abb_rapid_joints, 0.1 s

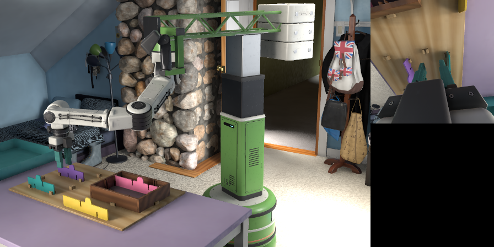R joints -48 72 84 85 -72 -95 -149, 844 27 872, -1 0 -100, 91 41 -1, 33. Torso joints 391. Base. Camera 1306 1829 1526, -48 -83 -27, -86 51 -3
MoveAbsJ [-48.4,72.1,83.6,85.1,-72.0,-94.9,-149.2], vmax, fine, tool0;
g_MoveTo 33.5;
Set_torso [391.0];
Set_base [0.0,0.0,0.0];

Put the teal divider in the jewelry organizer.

MoveAbsJ [-39.0,72.8,80.9,74.1,-71.0,-93.5,-147.3], vmax, fine, tool0;
